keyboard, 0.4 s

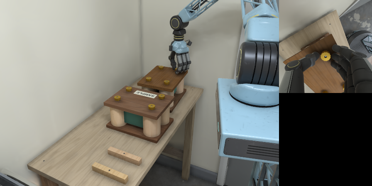R 218 579 1415, 1 100 -1, 52 -1 -86, 39, tips 0 -32 176, 30 29 178, 0 30 178, -30 30 178. Base. Camera 754, -1 47 88, 100 3 0

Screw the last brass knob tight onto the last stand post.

> e1 x4 thumb 0 3 0 index 0 -3 0 middle 0 -3 0 ring 0 -2 0
